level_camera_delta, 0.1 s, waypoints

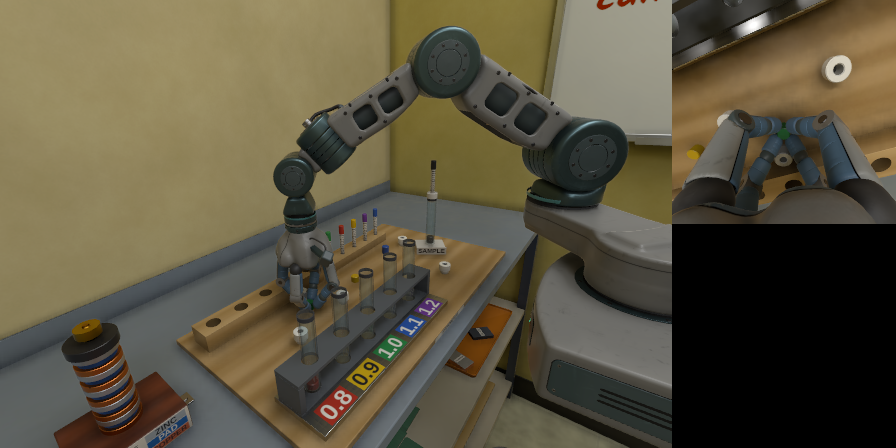R -78 390 587, 0 100 0, -96 0 27, 14, tips 0 -18 156, 17 0 156, 0 16 156, -16 0 156. Base. Camera 424, -2 36 93, 100 6 0

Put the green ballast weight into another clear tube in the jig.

R500490500500499500486t500505498i491500495m500492496r509500495 B500500500
